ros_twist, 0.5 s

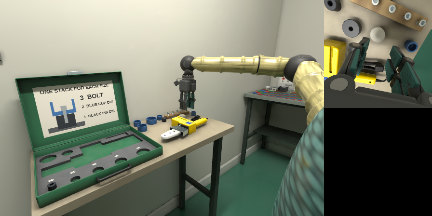R 657 -598 883, 1 1 -100, -26 -97 -2, 44. Base. Camera 202 214 1142, 59 -76 -28, -79 -61 -2

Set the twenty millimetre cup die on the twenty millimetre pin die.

twist: {linear: {x: -0.004, y: -0.165, z: -0.024}, angular: {x: -0.01, y: 0.00, z: 0.00}}
gripper: {position: 0.044}
cmd_vel: {linear: {x: 0.000, y: 0.000}, angular: {z: 0.000}}
